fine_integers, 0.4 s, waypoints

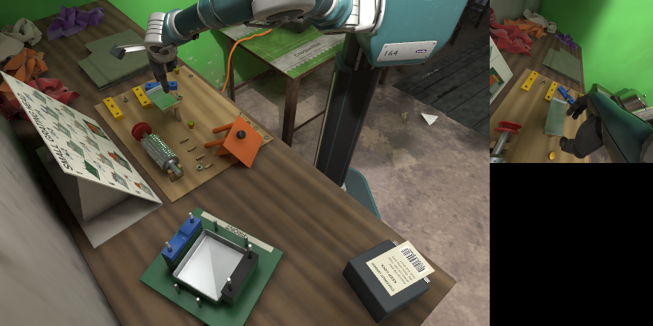R 40 -614 975, -1 0 -100, -95 -30 1, 42, tips 15 18 124, 24 75 126, 6 75 125, -10 40 66, -21 39 60. Base. Camera 837 -439 1556, -64 4 -77, 8 100 -2
4023,-61445,97502,25308,-18560,-183,4214,1474,1811,12448,2358,7519,12554,621,7531,12513,-957,4026,6602,-2106,3865,5974,0,0,0

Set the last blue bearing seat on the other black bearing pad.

-10974,-62773,93642,23047,-21204,-57,4215,1484,1788,12449,2354,7494,12551,618,7536,12510,-961,4037,6612,-2091,3914,5912,-5,-8,-2
